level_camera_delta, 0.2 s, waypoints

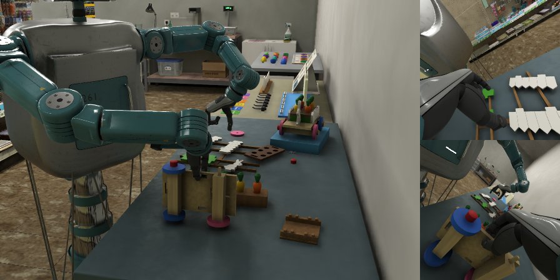R -28 427 986, 1 98 21, 21 -21 96, 5, tips 17 40 122, 24 61 126, 6 59 124. L 26 443 1453, 3 98 18, 100 -3 1, 49, tips 15 -3 124, 15 -90 126, 6 -44 74. Base. Camera 1403, 0 32 95, 100 0 0

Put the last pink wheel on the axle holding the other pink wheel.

R500500500500500500495t501506498i499495499m500496498 L518512550503515499500t500500500i500499500m500500499 B500500500
